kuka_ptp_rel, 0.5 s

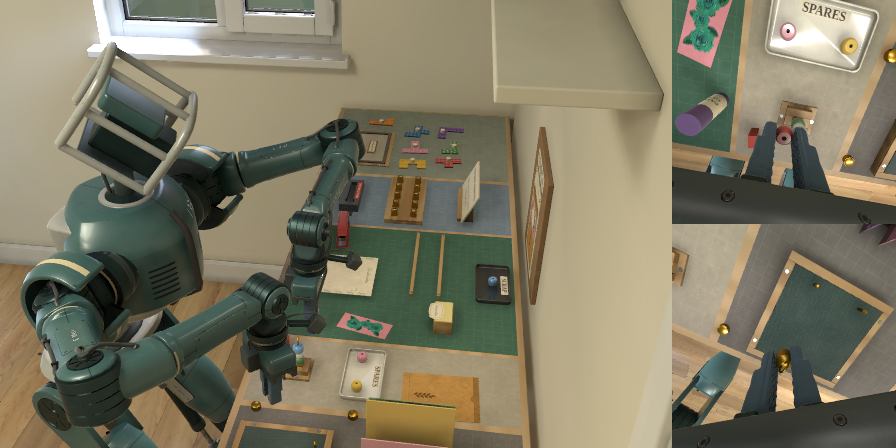R joints 112 45 -103 117 -74 86 -162, 385 -159 139, -1 -1 -100, 79 -62 0, 15. L joints 107 30 -98 117 103 -84 96, 363 70 119, 0 0 -100, 19 -98 0, 17. Torso joints 303. Base. Camera 853 -1018 1104, -31 78 -54, 93 36 -2

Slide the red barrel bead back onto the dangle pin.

R: PTP_REL {A1 -0.12, A2 0.06, A3 -0.10, A4 0.12, A5 -0.19, A6 -0.16, A7 0.05}
R: GRIP(7.6)
L: PTP_REL {A1 0.42, A2 -4.57, A3 0.14, A4 -0.01, A5 0.50, A6 1.16, A7 4.34}
L: GRIP(13.1)
SET_torso({t1 1.4})
